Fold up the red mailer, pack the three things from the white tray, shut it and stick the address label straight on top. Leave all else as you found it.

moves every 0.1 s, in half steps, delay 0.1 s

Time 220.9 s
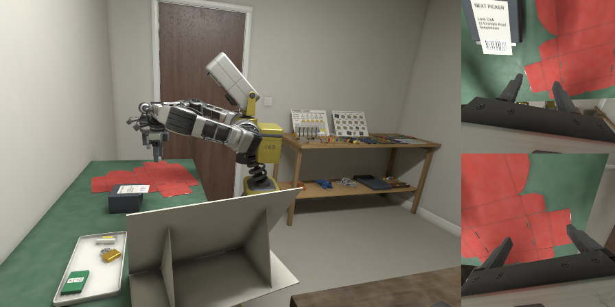C516 R387598596503600494452507587110e452541628 L427588514498600507497493600061e464533447

hold
hold
hold
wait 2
R488536493500500500484 L487544509500484498500
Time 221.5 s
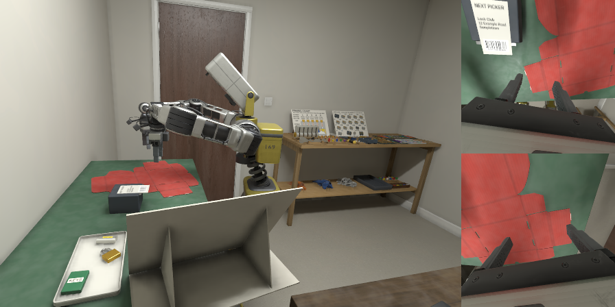C516 R387598596503600494452507587110e452541628 L427588513498600507497493600061e464533447

R477570487502500500467 L475588517500470498500
R471586484 L469604518500464498500
R473582486500500500480 L471600520500464500500e472536530
R475580486 L473598520500464500500e472536536
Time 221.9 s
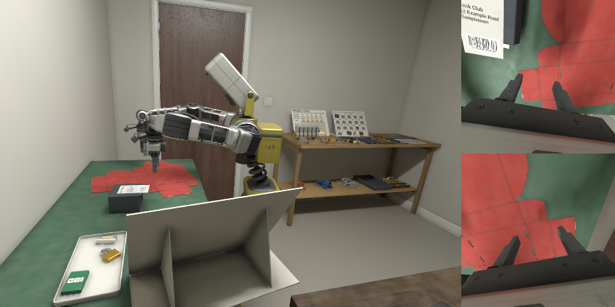C516 R383611594504600494452507588077e448548622 L422603516498600506478493597061e460540451

R475576486 L471596518500466500500
R485556489 L477580515500474500500
R494532494 L485560511500482502500
R500518500 L494540506
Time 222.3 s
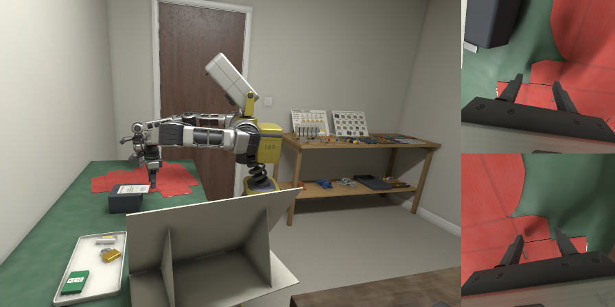C516 R378626591504600494452507587061e445560611 L417624520498600505455494589061e454549458

R500516500 L498526502
R500510500 L498512500502500500500
hold
hold
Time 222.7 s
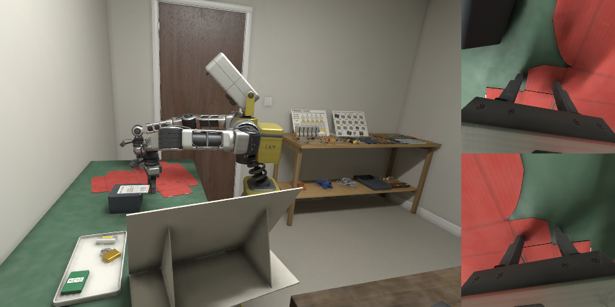C516 R378629591503600494452507588061e445561610 L416629521497600505452494588061e453552460

R502504494 L496504506500500500500
R505502488 L493504512
R505502488 L493502512
R502502494498502500500 L494502508
